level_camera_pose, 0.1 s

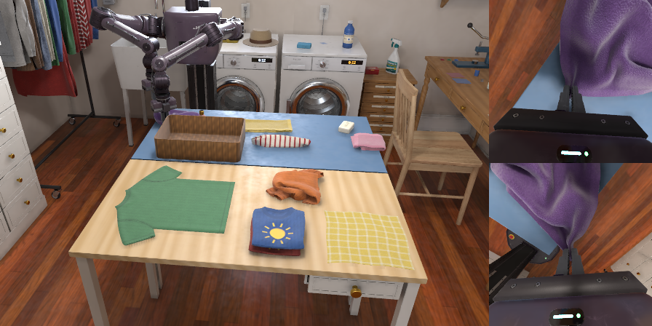R -452 808 1960, 0 100 0, -79 0 -62, 5. L -375 846 1779, 0 100 0, 87 0 49, 4. Base. Camera 870, 0 51 86, 100 0 0
R387702740500600500421500438005 L406712695500600500587500549004 B500500500

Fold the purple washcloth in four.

R387698740500600500422500438005 L407705696500600500586500552005
